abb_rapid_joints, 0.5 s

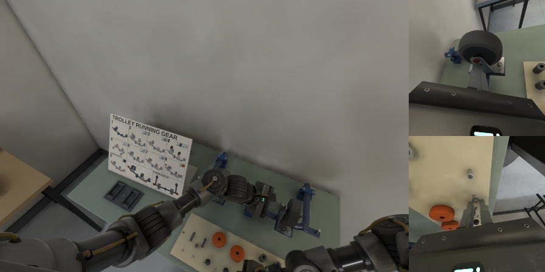R joints 46 28 -125 113 -8 -47 -125, 220 -76 15, 8 41 -91, -98 18 0, 14. L joints 27 -8 -43 67 -49 -27 155, 450 -215 136, 7 -82 -56, -83 26 -49, 0. Torso joints 926. Base. Camera 129 13 816, 68 10 -73, 15 -99 0
T_ROB_R: MoveAbsJ [46.1,28.1,-124.9,113.2,-8.4,-47.1,-125.1], vmax, fine, tool0;
T_ROB_R: g_MoveTo 14.4;
T_ROB_L: MoveAbsJ [26.9,-8.3,-42.7,67.0,-48.8,-27.0,155.5], vmax, fine, tool0;
T_ROB_L: g_MoveTo 0.0;
Set_torso [926.1];
Set_base [0.0,0.0,0.0];

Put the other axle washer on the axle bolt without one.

T_ROB_R: MoveAbsJ [46.5,41.5,-119.9,129.6,0.0,-50.4,-114.8], vmax, fine, tool0;
T_ROB_R: g_MoveTo 12.3;
T_ROB_L: MoveAbsJ [26.9,-8.6,-42.9,66.6,-48.6,-26.8,155.2], vmax, fine, tool0;
Set_torso [926.9];
